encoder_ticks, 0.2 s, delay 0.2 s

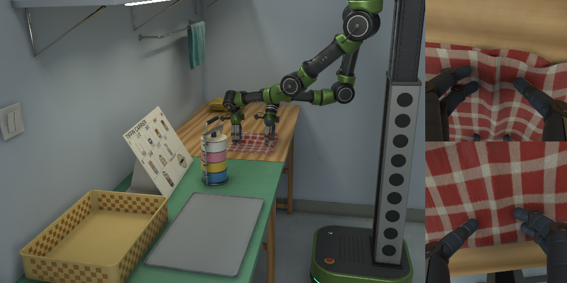R joints -17 2 95 36 -79 109, 483 -35 18, 8 -1 -100, -7 -100 0, 52, tips 0 -33 146, 12 31 147, -12 41 146. L joints -18 41 37 41 -73 98, 637 -31 19, -7 0 -100, 0 -100 0, 51, tips 0 32 145, 12 -41 146, -12 -31 147. Torso joints 666. Base. Camera 176 2124 787, 25 -91 -33, -97 -26 -4
1851,2073,3132,2454,1147,3284,52,0,-33,146,12,31,147,-12,41,146,1847,2513,2473,2514,1217,3167,51,0,32,145,12,-41,146,-12,-31,147,666,0,0,2048

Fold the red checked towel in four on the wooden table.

1853,2073,3128,2459,1151,3279,40,0,-24,146,12,23,147,-12,41,147,1849,2516,2462,2520,1219,3160,41,0,25,146,12,-41,147,-12,-23,147,665,0,0,2048
